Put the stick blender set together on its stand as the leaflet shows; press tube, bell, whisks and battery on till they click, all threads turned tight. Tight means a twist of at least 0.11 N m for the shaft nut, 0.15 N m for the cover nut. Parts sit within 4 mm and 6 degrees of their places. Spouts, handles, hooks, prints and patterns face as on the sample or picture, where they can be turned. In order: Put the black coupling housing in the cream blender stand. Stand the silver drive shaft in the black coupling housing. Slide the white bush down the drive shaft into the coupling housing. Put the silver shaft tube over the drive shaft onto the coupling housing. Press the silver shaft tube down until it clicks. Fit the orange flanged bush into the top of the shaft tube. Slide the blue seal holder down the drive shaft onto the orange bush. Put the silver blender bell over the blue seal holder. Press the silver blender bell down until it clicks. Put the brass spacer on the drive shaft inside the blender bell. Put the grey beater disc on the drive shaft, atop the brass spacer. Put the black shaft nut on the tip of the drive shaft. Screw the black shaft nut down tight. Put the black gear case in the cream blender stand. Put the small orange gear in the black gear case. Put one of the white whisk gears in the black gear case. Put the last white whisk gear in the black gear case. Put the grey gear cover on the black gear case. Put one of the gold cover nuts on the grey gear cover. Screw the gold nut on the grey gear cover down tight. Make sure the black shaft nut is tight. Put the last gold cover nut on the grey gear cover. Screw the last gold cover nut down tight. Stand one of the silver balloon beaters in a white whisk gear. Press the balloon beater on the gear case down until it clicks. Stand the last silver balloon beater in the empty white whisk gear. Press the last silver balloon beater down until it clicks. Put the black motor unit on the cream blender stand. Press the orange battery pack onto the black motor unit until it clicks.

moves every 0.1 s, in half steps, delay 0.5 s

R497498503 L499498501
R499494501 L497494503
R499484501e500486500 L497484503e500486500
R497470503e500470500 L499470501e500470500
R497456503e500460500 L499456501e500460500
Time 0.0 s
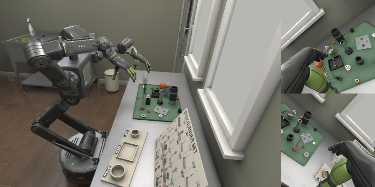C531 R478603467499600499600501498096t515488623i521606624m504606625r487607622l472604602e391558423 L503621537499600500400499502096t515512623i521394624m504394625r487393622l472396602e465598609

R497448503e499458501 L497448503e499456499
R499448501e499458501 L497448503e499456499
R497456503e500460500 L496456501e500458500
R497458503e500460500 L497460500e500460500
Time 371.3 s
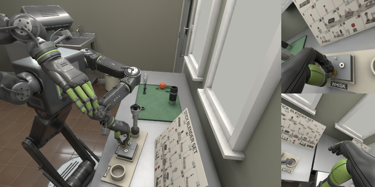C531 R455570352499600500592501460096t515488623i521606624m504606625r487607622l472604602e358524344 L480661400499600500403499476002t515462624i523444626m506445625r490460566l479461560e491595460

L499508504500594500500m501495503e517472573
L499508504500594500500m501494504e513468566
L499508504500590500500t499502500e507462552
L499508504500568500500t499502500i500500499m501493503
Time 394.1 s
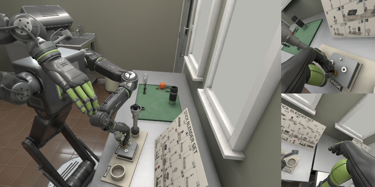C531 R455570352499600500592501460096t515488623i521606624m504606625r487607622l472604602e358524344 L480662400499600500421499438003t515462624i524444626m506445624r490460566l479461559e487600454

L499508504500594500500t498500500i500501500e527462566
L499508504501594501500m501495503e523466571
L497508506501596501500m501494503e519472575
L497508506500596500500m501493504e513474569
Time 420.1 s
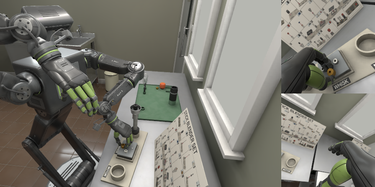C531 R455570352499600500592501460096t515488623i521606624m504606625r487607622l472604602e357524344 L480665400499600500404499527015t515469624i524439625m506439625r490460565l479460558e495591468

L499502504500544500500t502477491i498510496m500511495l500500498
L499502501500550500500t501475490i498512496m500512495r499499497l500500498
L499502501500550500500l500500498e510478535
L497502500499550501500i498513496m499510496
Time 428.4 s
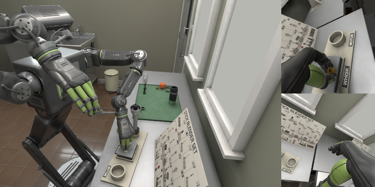C531 R455570352499600500592501460096t515488623i521606624m504606625r487607622l472604602e357524344 L480665400498600500461499592013t522468624i524436626m505443624r490457556l478458551e499579484

hold
hold
Lt498501500m500498500r500501502l500501501
L500492503t496502501i500501500m501497501r500503503l501503503
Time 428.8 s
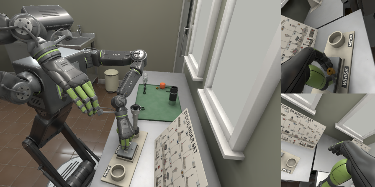C531 R455570352499600500592501460096t515488623i521606624m504606625r487607622l472604602e357524344 L479665400498600500461499592020t521471624i524434626m505438625r490457556l478458551e499579484

L499484501t495502501r500502506l500501504
L499478501r500501504l500501503
L499480501t498501500m500499500l501501506
L500486503t499500500r500500502
Lt499500500r500500502
Lr500500502
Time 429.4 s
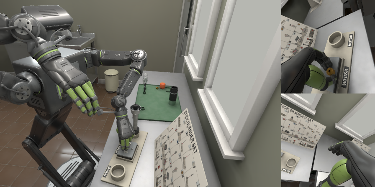C531 R455570352499600500592501460096t515488623i521606624m504606625r487607622l472604602e357524344 L479664400498600500461499592024t519472624i524432626m506434625r490459558l478460552e499578484

Lr500500502
L497498503500498500500t500494500i500506500m500505500r500500503
L497498503500488500500r500500502
L499498501499476499500t500494500i500507500m500505500e499512487
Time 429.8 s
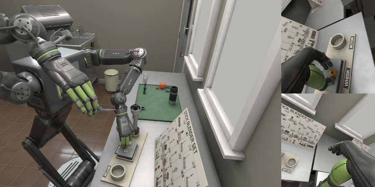C531 R455570352499600500592501460096t515488623i521606624m504606625r487607622l472604602e357524344 L479661400498600500461499592026t516473625i524433626m506433625r490460563l479461559e499576485

L499500501499460499500t500495500i500507500m500505500
L499498501500448500500t499495500i500507500m500505500
L499498501500444500500t499495500i500507500m500505500e494520460
L499498501500446500500t500495500i500507500m500505500
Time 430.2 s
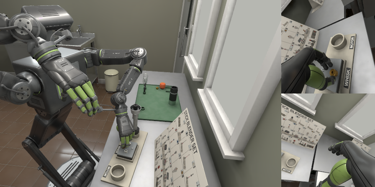C531 R455570352499600500592501460096t515488623i521606624m504606625r487607622l472604602e357524344 L479661400498600500457499590018t515469625i524437626m506437625r490460566l479461559e499576485

L499498501500454500500t500495500m500505500
L499500501500468500500t500495500m500505500e493506470
L500498503500484500500t500493498i499504499m500503499
Lt502479491i497511495m499509495r500500498l500499498
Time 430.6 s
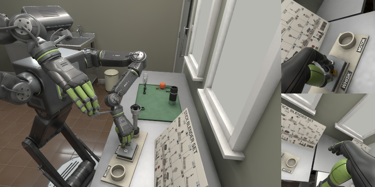C531 R455569352499600500592501460096t515488623i521606624m504606625r487607622l472604602e357524344 L479661400498600500429499570005t515463625i524445626m506442626r490460566l479461559e498581479

Lt504469484i495516492m499514491r500500497l500500497
L497498503500500500500m499513492r500500497l501500497
Lt503481492i496509496m500508496r500500497l501499497
Lt502493497i497502499m500504498r500500497l501499498
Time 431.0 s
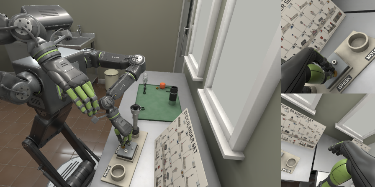C531 R455570352499600500592501460096t515488623i521606624m504606625r487607622l472604602e357524344 L479661400498600500413499550000t515458625i524449626m506448626r490460566l479461559e497582473

Lt501502500i499498501m499500500r500500497l500500498
Lt501503500m500499500r500500497l500500498
L500502503i501500500r500499498
L500508503t501502500m499500500l500499499
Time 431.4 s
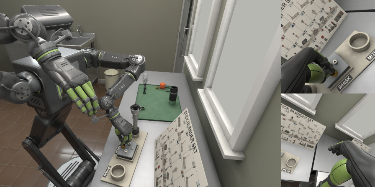C531 R455570352499600500592501460096t515488623i521606624m504606625r487607622l472604602e358524344 L479661400498600500413498550000t516451622i525453624m507449624r490460562l479461556e497582473

L500514503i500499500r500499500l500499501
L499516501r499499501l500500501
L497524503t501501500i501498501
L497530506t501501500m500499501r500500501l500500501
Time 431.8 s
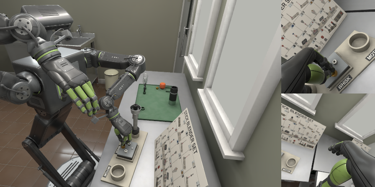C531 R455570352499600500592501460096t515488623i521606624m504606625r487607622l472604602e357524344 L479661400498600500413498550000t514454622i525451625m506447625r490460559l479460553e497583473

L496536507t502492497i501500500m500502499r500500501
L496542507t504475487i498508496m500510494
L496546507t508460475i495515491m499518489r500500499l501500499
Lt508461473m500518489r500499497l500499498
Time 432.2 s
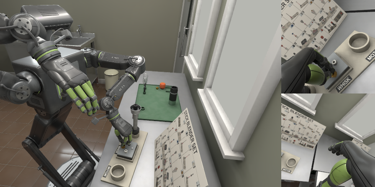C531 R454569352499600500592501460096t515488623i521606624m504606625r487607622l472604602e358524344 L480662399499600499413500550000t513456622i524454624m505449624r490458560l479460554e497584473

Lt508465478i495512494m500515491
Lt506469480i496512493m499515491l500499498
L493544513506500503500t507468479i497513493r500499499
Lt507466478i496513492m498516490
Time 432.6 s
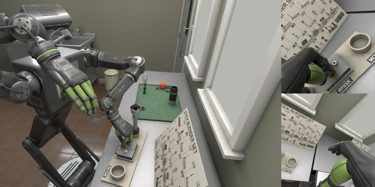C531 R454569352499600500592500460096t515488623i521606624m504606625r487607622l472604602e358524344 L481663399500600497413501549000t513453621i523458622m504451622r490459560l478459555e497585473

Li496514492m499517490r500500499
L494544514506504503500t507465476i496515491m499517489
L493544513506510503500t508464475m499518489
L493544513504518504500t508464474m499518488l500500499e504536521
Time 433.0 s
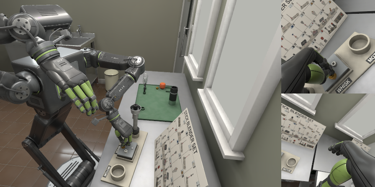C531 R454569352499600500592500460096t515488623i521606624m504606625r487607622l472604602e358524344 L480663398500600497413501550000t514450621i522457622m506451623r490458558l478458552e497585472

L494544514506526506500r500499499e504540527
L494544514507530504500e504526524
L493544516506530503500e504512521
L493544516506528503500
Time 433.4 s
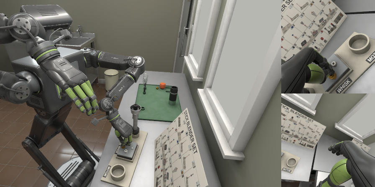C531 R454569352499600500592500460096t515488623i521606624m504606625r487607622l472604602e358524344 L480663398501600497415502552000t514450621i522457622m505451623r490457557l478458552e497585473

L493544516506522503500
L493544516506514503500i495515491
hold
hold
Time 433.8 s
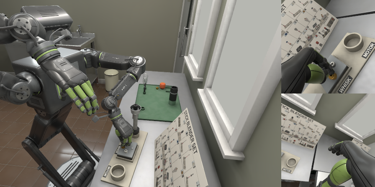C531 R454569352499600500592500460096t515488623i521606624m504606625r487607622l472604602e358524344 L480663398500600497427502568000t514450621i522457622m505451623r490457556l478458551e498586479

hold
L493544516507508504500
L493544516506516503500
L493544516506530503500
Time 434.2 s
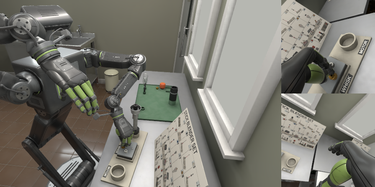C531 R454569352499600500592501460096t515488623i521606624m504606625r487607622l472604602e358524344 L480663398500600497435502576000t514450621i522457622m505451623r490457556l478458551e498584481

L493544516506540503500
L492544517506534503500
L492542517506522503500e499508499
hold
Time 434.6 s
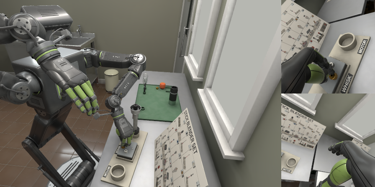C531 R454569352499600500592501460096t515488623i521606624m504606625r487607622l472604602e358524344 L480663398500600497440502580000t514449621i522457622m505451623r490457556l478458551e499584482

hold
hold
hold
L493532518
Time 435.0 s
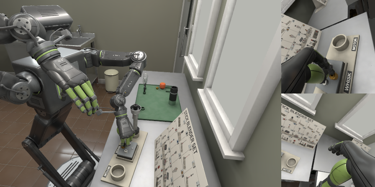C531 R455569352499600500592501460096t515488623i521606624m504606625r487607622l472604602e358524344 L480663398499600497460503591000t514449621i522457622m505451623r490457556l478458551e499580485

L492520517
L493510516
L492502514504502501500t507465475
L494494511
L496488507
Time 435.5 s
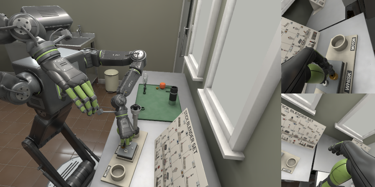C531 R455569352499600500592501460096t515488623i521606624m504606625r487607622l472604602e358524344 L480662398499600497461502592000t514449621i522457623m505451623r490457556l478458551e499579485

hold
hold
Lt505471480i496513493m499515491r499499498l500499499
Lt503477486i497509496m499511494l500499498
